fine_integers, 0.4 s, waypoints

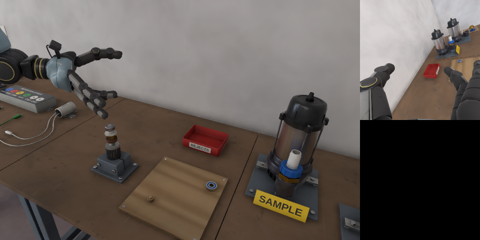R 583 -43 1031, 59 -80 -9, -72 -47 -52, 126, tips 0 -77 176, 30 125 157, 0 73 178, -30 125 157. Camera 83 -557 1274, 76 42 -50, 50 -87 3
58331,-4283,103146,15791,-14475,19174,12645,0,-7710,17599,3034,12486,15657,0,7265,17791,-3034,12488,15656

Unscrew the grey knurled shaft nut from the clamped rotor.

56618,-5614,103458,6551,-23747,20300,9970,0,-6626,17626,3034,12479,15665,0,5503,17798,-3034,12478,15666
